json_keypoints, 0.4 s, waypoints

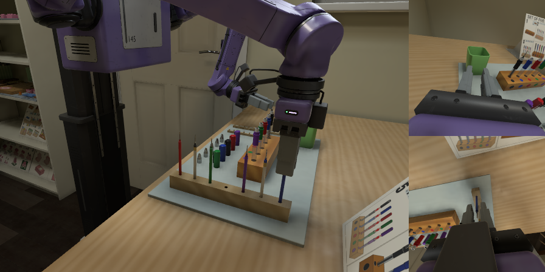R 607 -272 120, 0 0 -100, -4 -100 0, 19. L 494 165 109, 93 -29 -21, -30 -95 0, 23. Base. Camera 630 -701 333, -36 86 -37, 92 39 2
{"right": {"points": [607.6, -271.6, 240.0, 608.2, -252.7, 120.0, 606.5, -291.1, 120.1]}, "left": {"points": [382.3, 199.8, 134.1, 488.0, 144.4, 109.1, 500.7, 185.4, 108.9]}, "base": [0.0, 0.0, 0.000]}

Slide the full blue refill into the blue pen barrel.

{"right": {"points": [607.0, -271.3, 240.5, 607.4, -261.6, 120.5, 606.5, -281.5, 120.6]}, "left": {"points": [382.1, 200.0, 134.2, 487.8, 144.7, 109.2, 500.5, 185.6, 109.0]}}
